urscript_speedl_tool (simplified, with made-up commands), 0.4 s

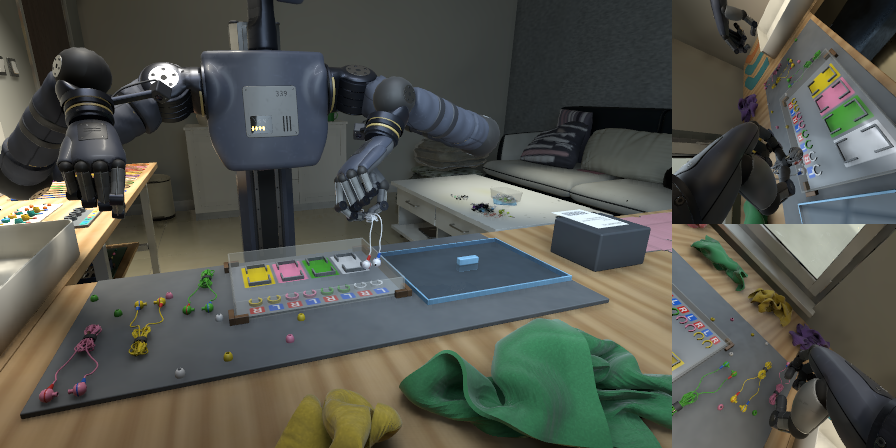R -308 162 552, 0 100 0, 46 0 -89, 14, tips 17 26 106, 17 67 108, 6 44 74, -10 40 66, -21 39 60. L 50 204 650, 23 93 -27, 85 -6 52, 3, tips 17 -34 106, 18 -58 108, 6 -45 62, -10 -43 57, -22 -42 51. Base. Camera 324, -1 30 95, 100 2 0

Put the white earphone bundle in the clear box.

right: speedl(in_tool([0.000, 0.000, 0.000, 0.00, 0.00, 0.00]), a=5)
right: rq_move(216)
right: set_thumb([0.000, 0.000, 0.000])
right: set_index([0.000, 0.000, 0.000])
right: set_middle([0.000, 0.000, 0.000])
right: set_ring([0.000, 0.000, 0.000])
right: set_little([0.000, 0.000, 0.000])
left: speedl(in_tool([0.075, 0.001, -0.009, 0.12, -0.02, 0.41]), a=5)
left: rq_move(255)
left: set_thumb([0.001, 0.005, 0.002])
left: set_index([0.000, -0.005, 0.002])
left: set_middle([0.000, 0.000, 0.000])
left: set_ring([0.000, 0.000, -0.002])
left: set_little([0.000, 0.000, 0.000])
set_base([0.000, 0.000, 0.000])
